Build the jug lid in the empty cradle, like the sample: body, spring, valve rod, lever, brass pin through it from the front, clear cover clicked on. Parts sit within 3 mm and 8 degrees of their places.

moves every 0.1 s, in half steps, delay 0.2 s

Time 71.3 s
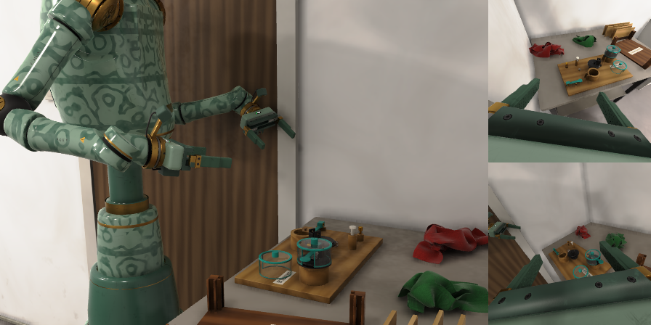C512 R487557533586520548548503412110e376532538 L529570657555553435418517445110e428549704

hold
B500498499
B499493496
B499487491
B498480487
B497474483
B496468479
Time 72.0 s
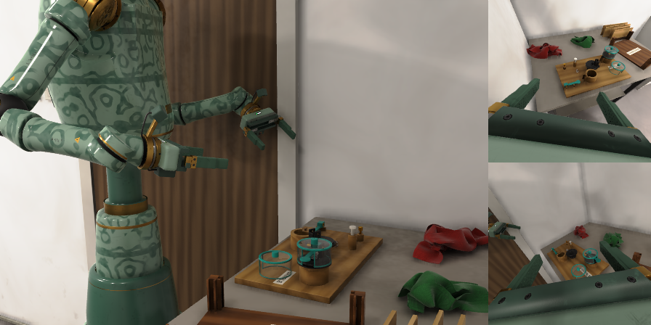C512 R484557529586520546547503412110e374532536 L528570652553553434417516446110e428549701

B496463475
B496459473
B495457472
B495455470
B494454470
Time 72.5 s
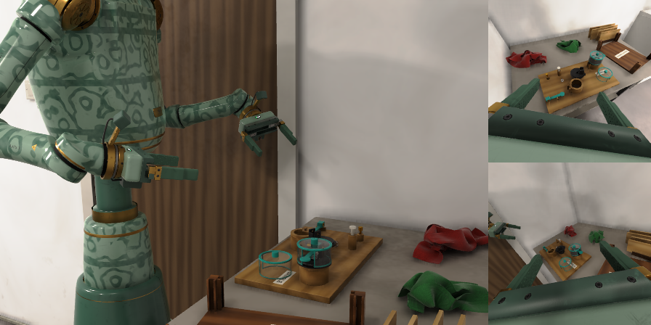C512 R471557505590520539539503408110e363532523 L525570624548553430413516453110e429549683

B494454470
B495455471
B496457472
B496461474
B496466477
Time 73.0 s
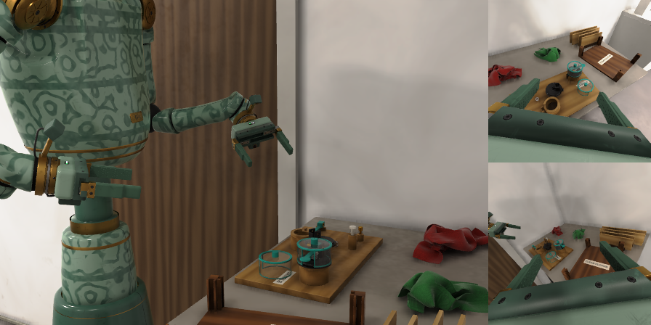C512 R451557476594520529529503404110e346532506 L518570589540553425409517463110e429549658

B496471481
B497476485
B498483489
B499490493
hold
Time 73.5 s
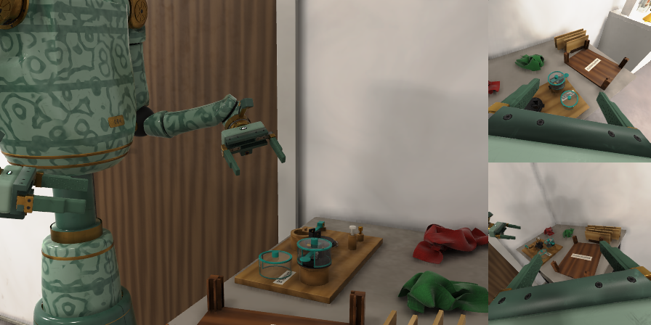C512 R437557460595520523523503403110e332532495 L511570568535553423406517469110e427549640

hold
hold
hold
hold
hold
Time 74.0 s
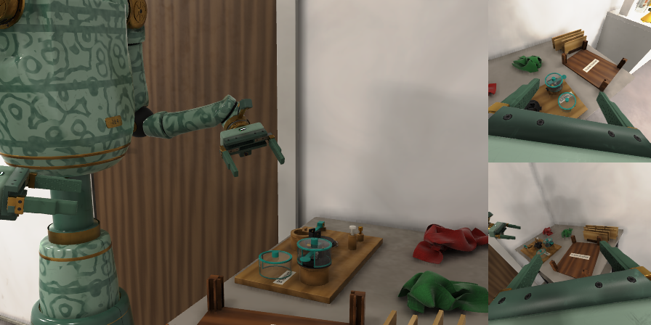C512 R434557457596520522521503402110e330532494 L510570565534553422406516470110e426549638

L501496494499502498500
L500486480499508496500
L500474460501516492500
L499464443500524487500e547496492
L498454428502530483500e562492493
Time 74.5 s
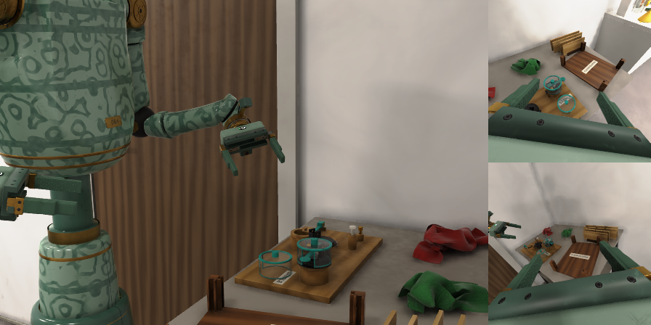C512 R434557457596520522521503402110e330532494 L510569562532552421405518474110e427549637

L495446421504536479500e574488489
L488440414506544475500e584482484
L480440414508548471500e594474484
L477442420513552468500e601464484
L475448431518554464500e605452483
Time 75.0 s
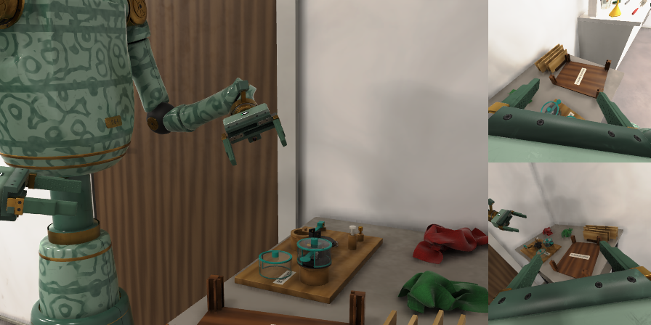C512 R434557457596520522521503402110e330532494 L509557544518551416406534501110e444547634

L478456444523554460500e606440485
L484466462527552459500e606430487
L494476479531550459500e604418491
L508486501536548458500e596408495
L524492522541544459500e587400499
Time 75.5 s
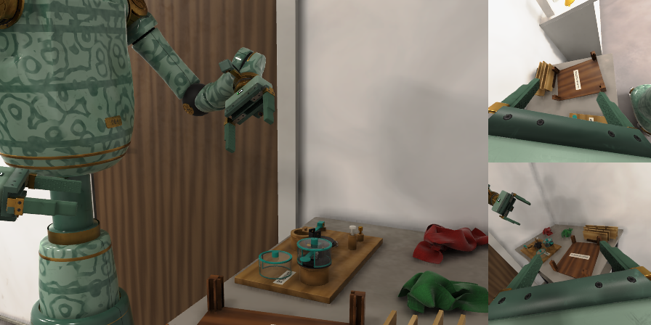C512 R434557457596520522521503402110e330532494 L503544527497565424438558553110e470534630

L540492540544538459500e577396502
L557490555544530462500e566392508
L569486568543524465500e554392512
L578480579544518469500e542396513
L580472585541514471500e532402516
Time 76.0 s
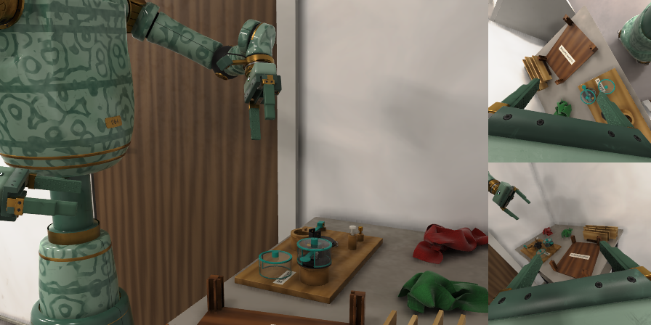C512 R434557457596520522521503402110e330532494 L511543533502587451479548585110e492509630

L578466586539510475500e523408517
L572464586534504479500e516416518
L565462579530502483500e509428518
L556462573525500486500e505440514
L544466562520498490500e501454514
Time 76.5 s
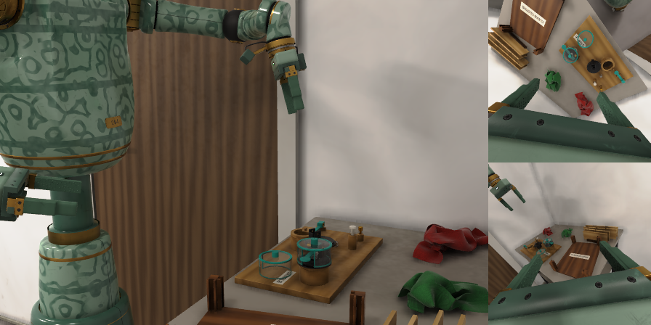C512 R434557457596520522521503402110e330532494 L533535557523596486498515599110e499484635

L532474549517498492500e500464510
L521482531511498494500e499474508
L510490517
hold
hold
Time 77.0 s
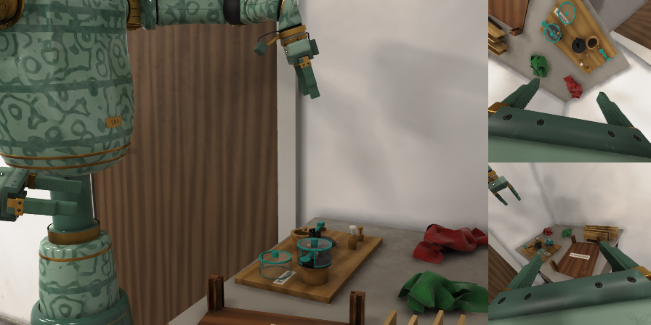C512 R434557457596520522521503402110e330532494 L542528570531595500498501600110e500473638

hold
R500498500
L500502500
Re497506500 L500506500e500506497
R498498501 L500510500e502512496
Re493512498 L500514500e502516499
Re495512496 L500516500e502518499
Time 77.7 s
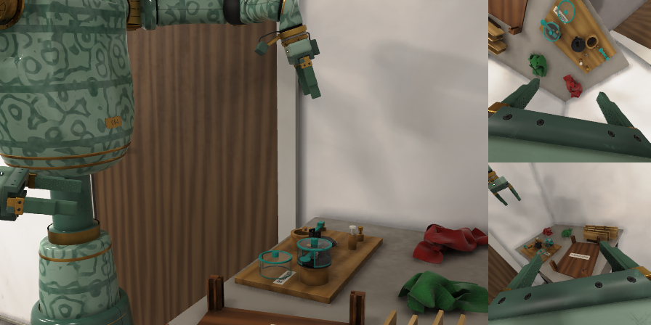C512 R434557457596520522521503402110e330532494 L542529570531595500498500600110e500473639

Re495514496 L498520501e502522499
Re495516496 L498522501e502526499
Re492520496 L498528501e502530499
Re492522496 L500530500e502534499
Re492524493 L500532500e503536498
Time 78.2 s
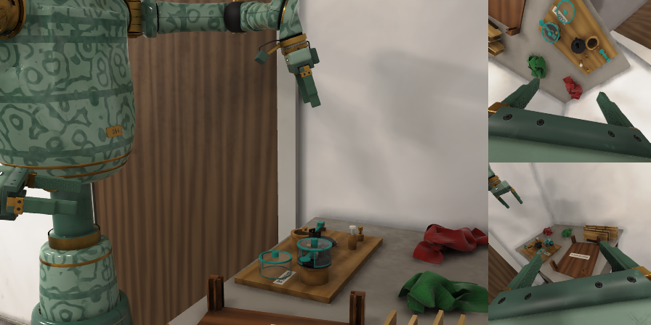C512 R434557457596520522521503402110e328535493 L542534570531595500498500600110e500478639

Re492524493 L500536500e503536500
Re492528493 L498540501e504540499
Re492528493 L500540500e504542499
Re494530492 L500542500e504544499
Re494528492 L500542500e504544499
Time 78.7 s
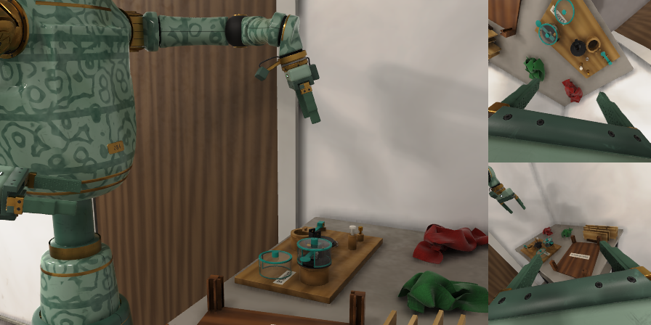C512 R434557457596520521521503402110e326542491 L542544570531595500498500600110e501487639

Re494528492 L500544500501500502500e504544499
R500498503e494528492 L500546500e504546499
Re496530491 L500548500e506546501
Re496532491 L498548501e505548504
Re497532490 L498546501e505548504
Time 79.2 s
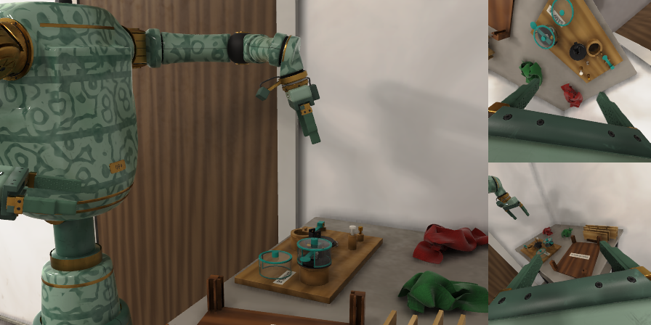C512 R434557457596520521521503402110e324549489 L543556570530595501498500600110e502499639

Re499532488 L500546500e507548502
Re500532490 L500546500e507548502
R500500500e500532490 L500546500e507546502
Re500532490 L500546500e507546502
Re502532489 L498544501e507546502
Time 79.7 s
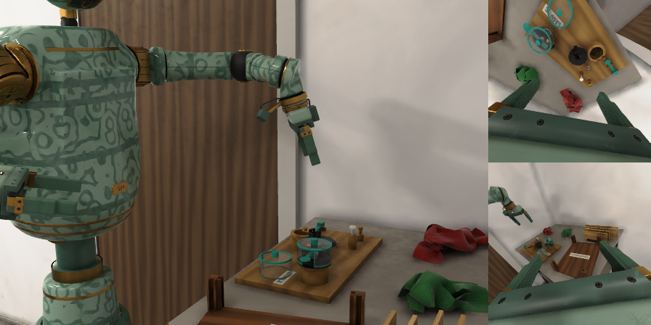C512 R434557457596520521521503402110e323557487 L542568570530595501498500600110e503512639

Re503532490 L500542500e508544504
R501500502e504532489 L500538500e507542502
Re504532489 L500536500e508540504
R498500501e504532489 L498534501e510540503
Re504530489 L498534501e508536504
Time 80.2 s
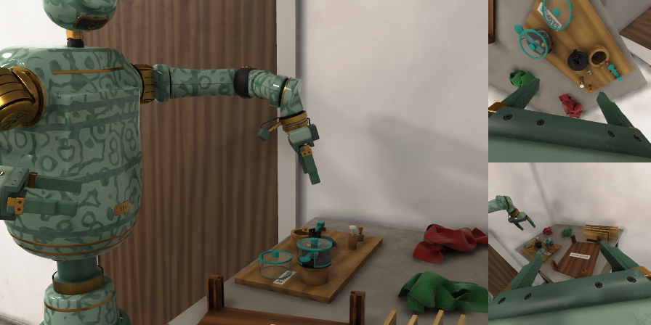C512 R434557457596520521521503402110e323565484 L543579570530595501498500600110e505523640

Re506524491 L500530500e507532502
R500500500e507520492 L500526500e506526501
R500502500500500500500e505518494 L498522501e506522501
Re505516494 L498520501e504520502
L500516500e502516503
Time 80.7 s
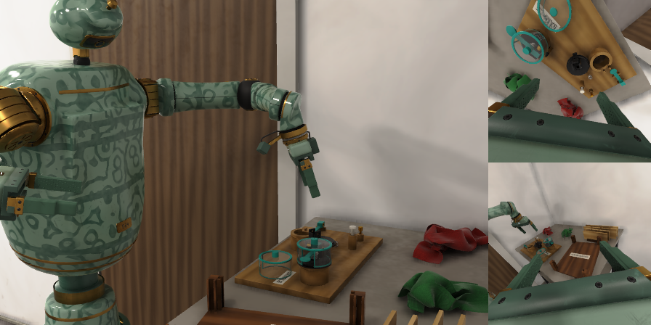C512 R434557457596520521521503402110e324572481 L543587570530595501498500600110e507532641

L500510500e503512500
L498508501
hold
hold
hold
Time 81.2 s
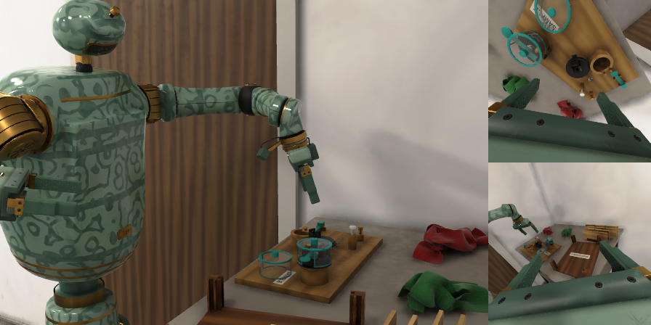C512 R434557457596520521521503402110e325575480 L542590570530595501498500600110e508536641

L498512501499486498500
L497526502500468497460
L496548505502452499460
L499564506500444500460
L502566509500448500478
L503556508500458500500
